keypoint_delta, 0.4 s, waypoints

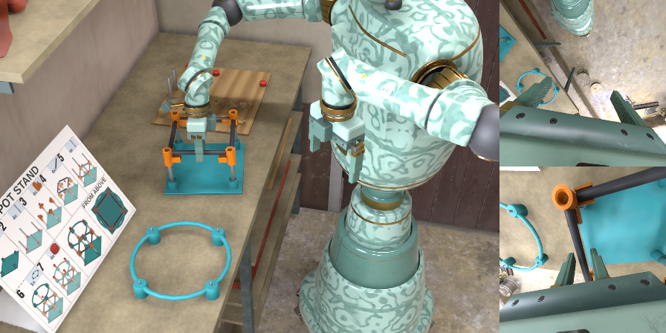R -171 1099 1307, -2 98 -19, 3 19 98, 28. L 141 848 978, 0 100 0, 57 0 -82, 110. Base. Camera 1228, -2 66 75, 100 4 0

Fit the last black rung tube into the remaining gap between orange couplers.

R500481502 L500500500
